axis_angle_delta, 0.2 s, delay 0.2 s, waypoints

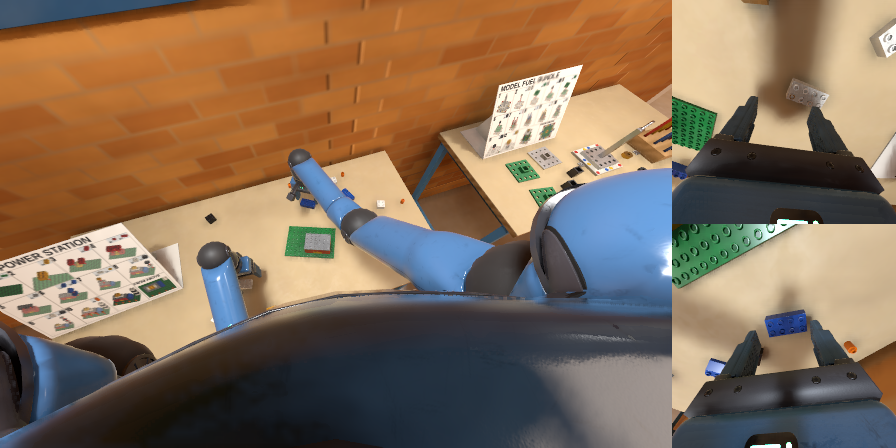R 601 -7 798, 0 0 -100, 46 89 0, 70. L 329 248 809, 0 -1 -100, -1 100 -1, 70. Base. Camera 90 -12 1582, 42 -10 -90, -22 -98 0

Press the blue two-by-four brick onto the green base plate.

right position: 0.0 0.0 -0.2; rotation: 0.28 -0.52 -0.80 0.4
left position: -1.1 3.3 -1.2; rotation: 0.05 0.02 -1.00 10.0
base: 0.0 0.0 0.1
